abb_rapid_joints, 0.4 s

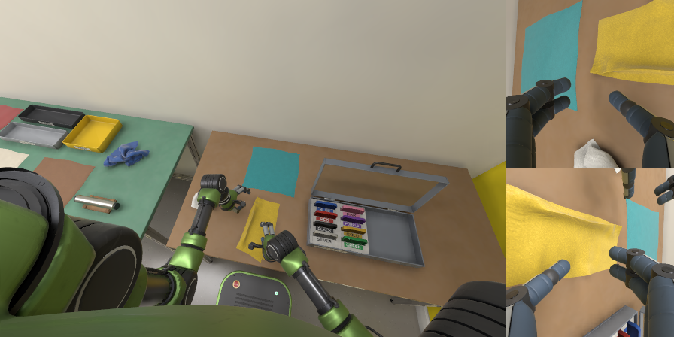R joints -45 -21 108 8 -79 31, 335 11 945, 62 29 -73, 75 5 66, 45, tips 0 -32 145, 12 30 147, -12 31 147. L joints 0 -6 95 18 -97 -18, 472 124 947, 49 -45 -74, -82 5 -57, 44, tips 0 31 146, 12 -30 147, -12 -30 147. Torso joints 833. Base. Camera 100 13 1825, 52 10 -85, 19 -98 0
T_ROB_R: MoveAbsJ [-45.1,-21.1,107.9,8.4,-79.4,30.8], vmax, fine, tool0;
T_ROB_R: g_MoveTo 45.1;
T_ROB_R: Set_thumb [0.0,-31.7,145.5];
T_ROB_R: Set_index [11.5,30.5,146.7];
T_ROB_R: Set_middle [-11.5,30.5,146.7];
T_ROB_L: MoveAbsJ [0.1,-6.1,95.0,18.4,-97.4,-17.8], vmax, fine, tool0;
T_ROB_L: g_MoveTo 44.3;
T_ROB_L: Set_thumb [0.0,31.3,145.8];
T_ROB_L: Set_index [11.5,-30.0,147.1];
T_ROB_L: Set_middle [-11.5,-30.2,146.7];
Set_torso [833.2];
Set_base [0.0,0.0,0.0];

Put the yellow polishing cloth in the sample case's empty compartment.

T_ROB_R: MoveAbsJ [-40.9,-22.8,108.7,4.2,-79.2,11.6], vmax, fine, tool0;
T_ROB_R: g_MoveTo 45.2;
T_ROB_R: Set_thumb [0.0,-31.8,145.4];
T_ROB_R: Set_index [11.5,30.6,146.6];
T_ROB_R: Set_middle [-11.5,30.4,146.6];
T_ROB_L: MoveAbsJ [0.4,-7.3,96.1,13.3,-94.4,-34.3], vmax, fine, tool0;
T_ROB_L: g_MoveTo 44.4;
T_ROB_L: Set_thumb [0.0,31.4,145.8];
T_ROB_L: Set_index [11.5,-30.1,147.0];
T_ROB_L: Set_middle [-11.5,-30.3,146.6];
Set_base [0.0,-0.1,0.0];
